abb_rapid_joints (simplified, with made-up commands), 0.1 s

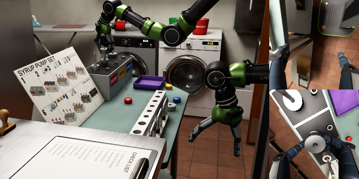R joints 11 35 82 -9 -77 -167, 703 -360 1010, 0 0 -100, -91 42 0, 43, tips 0 -29 144, 12 31 146, -12 31 146. L joints -4 -53 138 1 -110 2, 130 218 846, 25 0 -97, -97 3 -25, 126, tips 0 75 145, 12 -74 147, -12 -74 147. Torso joints 661. Base. Camera 181 1076 1340, 23 -91 -34, -97 -24 -1
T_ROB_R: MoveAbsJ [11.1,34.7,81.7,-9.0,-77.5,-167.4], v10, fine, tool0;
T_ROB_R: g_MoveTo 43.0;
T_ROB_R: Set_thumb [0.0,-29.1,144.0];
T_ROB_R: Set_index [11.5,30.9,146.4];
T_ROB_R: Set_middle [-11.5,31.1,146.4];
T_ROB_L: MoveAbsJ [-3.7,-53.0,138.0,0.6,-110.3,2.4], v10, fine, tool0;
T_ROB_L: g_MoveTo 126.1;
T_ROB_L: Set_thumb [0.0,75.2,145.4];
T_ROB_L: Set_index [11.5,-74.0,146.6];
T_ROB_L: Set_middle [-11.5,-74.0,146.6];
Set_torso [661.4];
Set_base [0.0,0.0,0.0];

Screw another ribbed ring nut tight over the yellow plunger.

T_ROB_R: MoveAbsJ [11.0,33.3,78.6,-9.3,-73.0,-166.6], v150, fine, tool0;
T_ROB_R: g_MoveTo 27.9;
T_ROB_R: Set_thumb [0.0,-9.7,137.9];
T_ROB_R: Set_index [11.5,13.1,141.5];
T_ROB_R: Set_middle [-11.5,13.3,141.5];
T_ROB_L: MoveAbsJ [-3.8,-53.0,138.0,0.7,-110.3,2.4], v10, fine, tool0;
T_ROB_L: Set_index [11.5,-74.1,146.5];
T_ROB_L: Set_middle [-11.5,-74.1,146.5];
Set_base [0.0,0.1,0.0];
